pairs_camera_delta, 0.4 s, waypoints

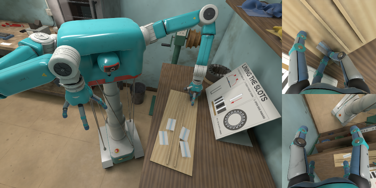R -210 64 520, -3 70 71, 95 -19 24, 126, tips 0 -73 123, 72 0 123, 0 72 123, -72 0 123. L 364 20 956, 6 74 66, -94 -17 28, 0, tips 0 4 122, 75 0 122, 0 -5 123, -76 0 122. Base. Camera 1605, 3 -71 -71

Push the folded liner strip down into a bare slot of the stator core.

R: position x=+0 y=+0 z=+0 thumb thumb_x=+0 thumb_y=+0 thumb_z=+0 index index_x=+0 index_y=+0 index_z=+0 middle middle_x=+0 middle_y=+0 middle_z=+0 ring ring_x=+0 ring_y=+0 ring_z=+0 | L: position x=+4 y=+0 z=+0 rotation rx=+3.5 ry=-6.5 rz=+7.6 grip=+1 thumb thumb_x=+0 thumb_y=+3 thumb_z=+0 index index_x=+0 index_y=+0 index_z=+0 middle middle_x=+0 middle_y=-3 middle_z=+0 ring ring_x=+0 ring_y=+0 ring_z=+0 | base forward=+0 left=+0 turn_left=+0.0
